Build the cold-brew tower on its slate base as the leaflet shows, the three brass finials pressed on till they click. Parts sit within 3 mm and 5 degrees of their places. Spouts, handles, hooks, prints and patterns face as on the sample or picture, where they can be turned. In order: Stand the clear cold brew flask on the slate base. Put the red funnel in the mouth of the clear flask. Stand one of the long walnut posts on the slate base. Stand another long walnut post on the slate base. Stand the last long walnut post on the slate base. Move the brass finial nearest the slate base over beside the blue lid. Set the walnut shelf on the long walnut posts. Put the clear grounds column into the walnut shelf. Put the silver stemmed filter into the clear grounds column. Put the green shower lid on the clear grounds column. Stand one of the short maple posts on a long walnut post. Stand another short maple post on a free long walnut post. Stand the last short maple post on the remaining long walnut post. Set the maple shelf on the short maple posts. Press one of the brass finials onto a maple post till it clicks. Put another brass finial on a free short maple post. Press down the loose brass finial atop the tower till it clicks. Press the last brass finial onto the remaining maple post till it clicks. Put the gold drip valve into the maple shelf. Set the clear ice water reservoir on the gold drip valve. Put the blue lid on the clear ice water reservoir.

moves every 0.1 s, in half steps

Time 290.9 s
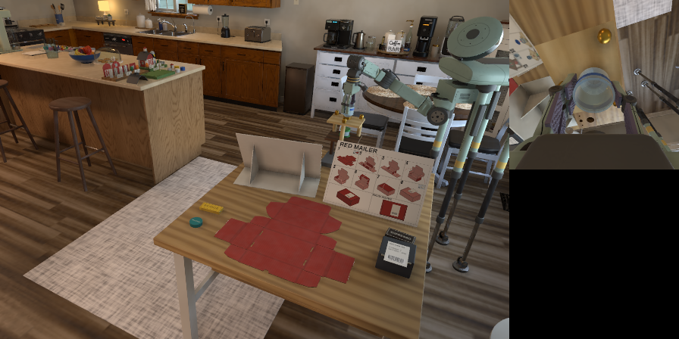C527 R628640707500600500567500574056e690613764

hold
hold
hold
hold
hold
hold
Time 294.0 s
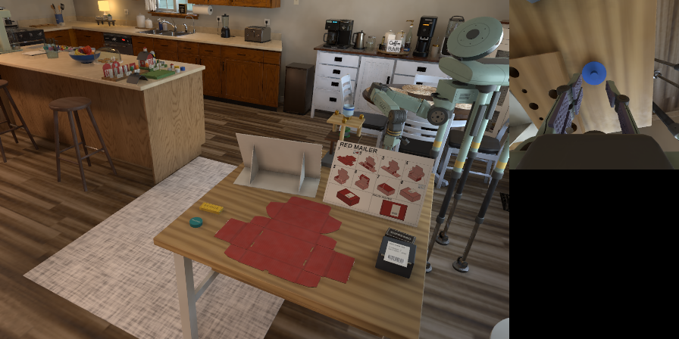C527 R683701676500600500567500574040e683632766

R503546499
R500524500
R498512499
hold
hold
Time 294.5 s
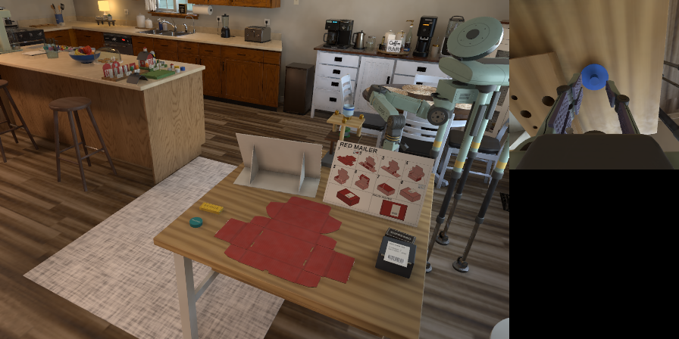C527 R683706676500600500567500574040e682636766

hold
R503514499
R503528499
R500534500
R500530500
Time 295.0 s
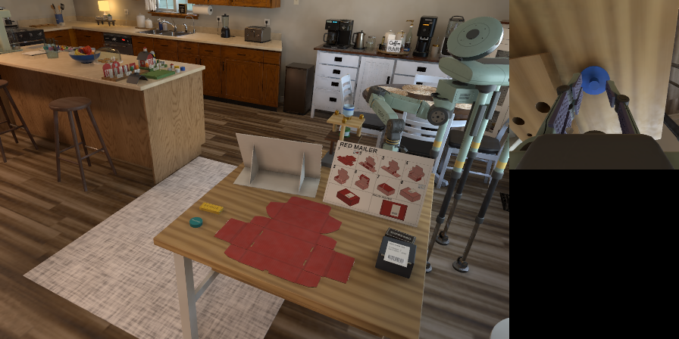C527 R683712676500600500567500574040e681638765

R500518500
hold
hold
R500498500500500500469
hold
hold
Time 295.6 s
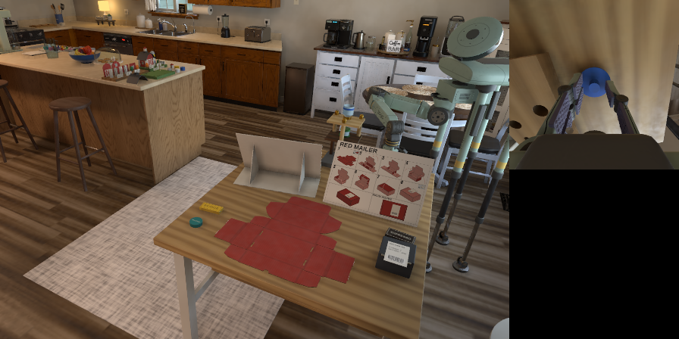C527 R683714675500600500567500574035e681639765

hold
hold
hold
hold
hold
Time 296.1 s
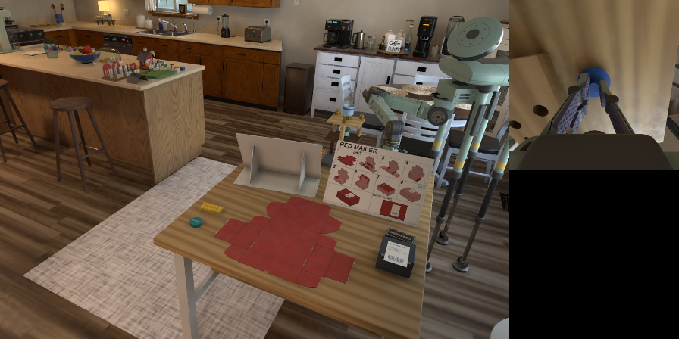C527 R683713675500600500567500574016e681639765

hold
hold
R500484500
R499466502
R496440503
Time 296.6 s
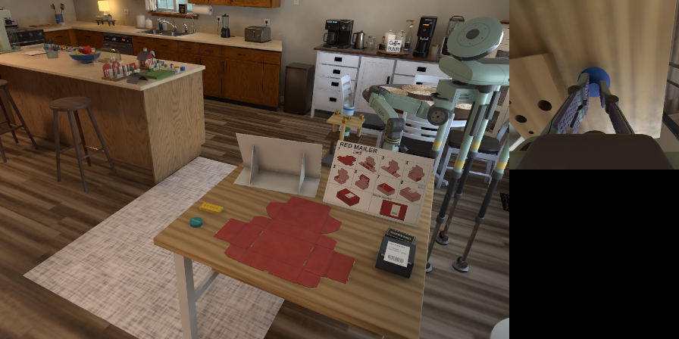C527 R683708676500600500567500574016e682637765

R491418504
R486404509
R480398512
R475396514
R471396516
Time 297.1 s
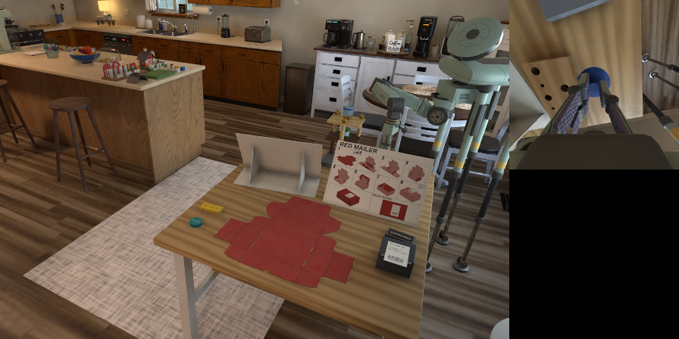C527 R678681679500600500567500574016e686626768

R467398519
R464400521
R461402522
R459402521
R458402523
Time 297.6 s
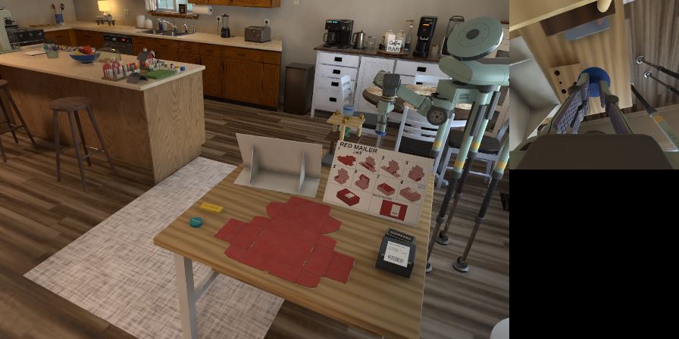C527 R668654684500600500567500574016e690616769

R457404525
R454408527
R448412529
R439416533
R433426536
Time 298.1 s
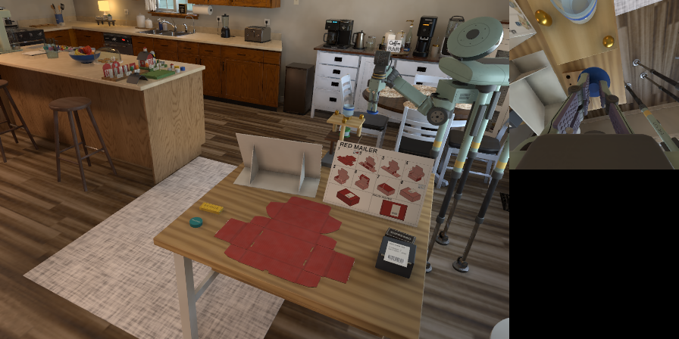C527 R654629693501600499567500574016e693608765

R422444544e504476475
R415466547e506476476
R413486551e502484479
R418502547e496494478
R436512534
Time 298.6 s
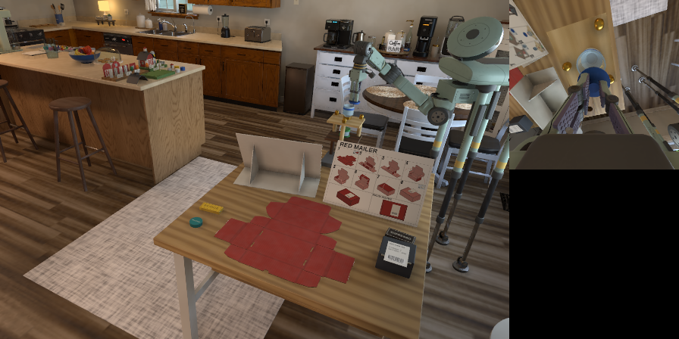C527 R632623705501600500567500574016e693604758

R458518523
R481518510
R494512503
hold
hold
R500502500
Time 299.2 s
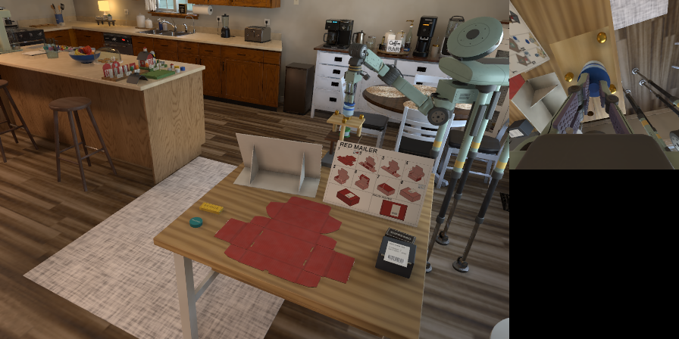C527 R629626707500600500567500574016e692605758

hold
hold
hold
R500502500
R500506500
R500510500
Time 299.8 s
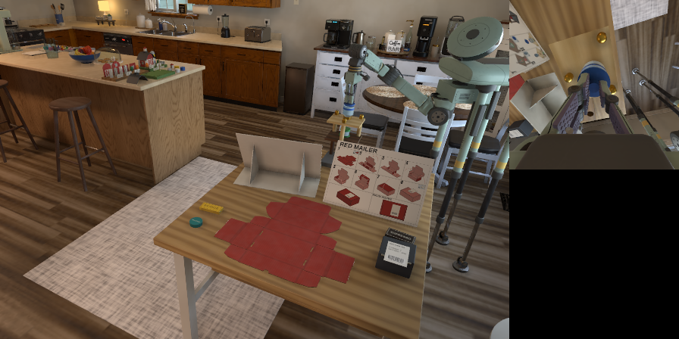C527 R629627707500600500567500574016e692606758

R500510500
R500510500
R500510500
R500510500
R500510500
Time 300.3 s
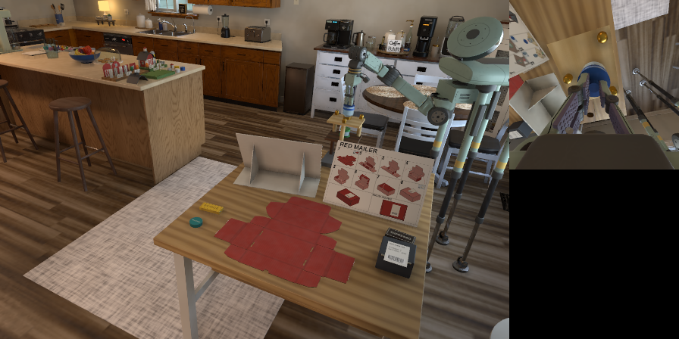C527 R629629707500600500567500574016e692607760

R500500500
hold
hold
hold
hold
hold
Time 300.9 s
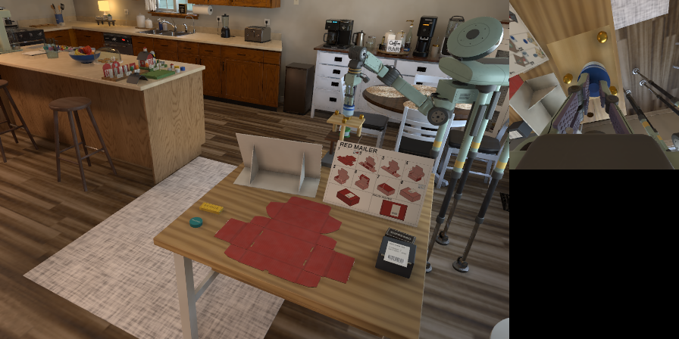C527 R629629707500600500567500574016e692607759

R500500500500500500514
hold
hold
hold
hold
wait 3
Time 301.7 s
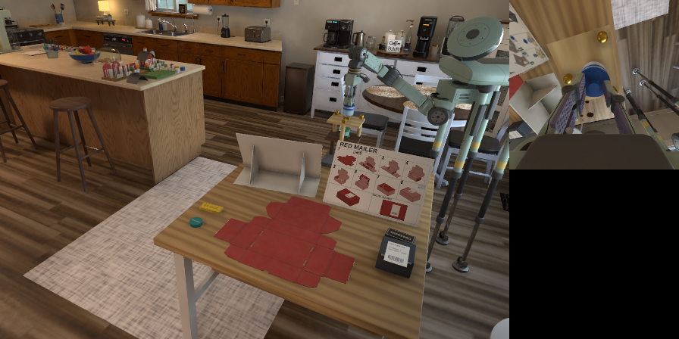C527 R629629707500600500567500574030e692607759

R508492493500500500530
R517486484
R539484466
R557488449
R573490437
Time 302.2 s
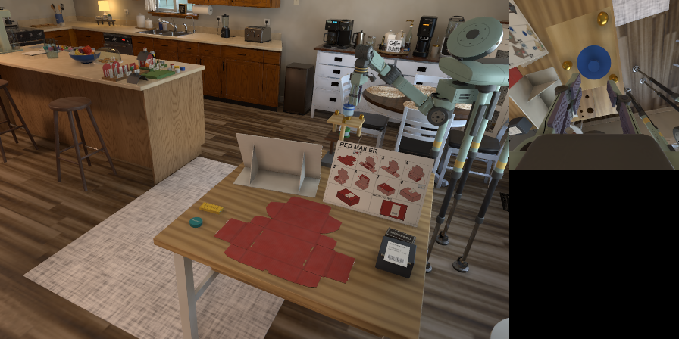C527 R637626700500600500567500574048e693604759

R575490433
R566490440
R552494453
R531496471
R517498486
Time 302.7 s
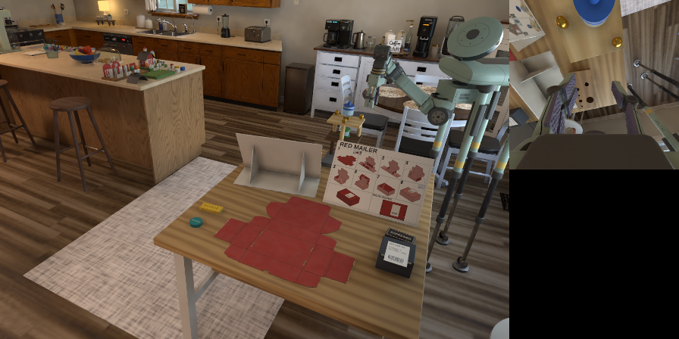C527 R652624687500600500567500574060e695601757

R507500495
R501500498
hold
hold
hold
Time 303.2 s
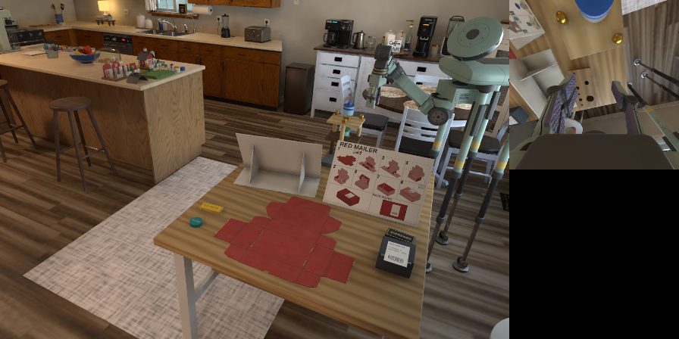C527 R653624686500600500567500574060e695601756

hold
hold
hold
hold
hold
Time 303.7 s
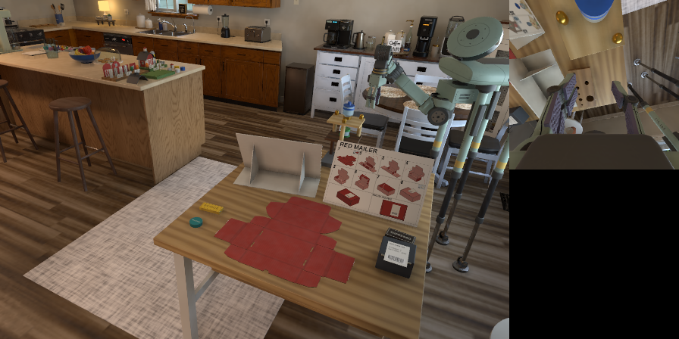C527 R653624686500600500567500574060e695601756

done
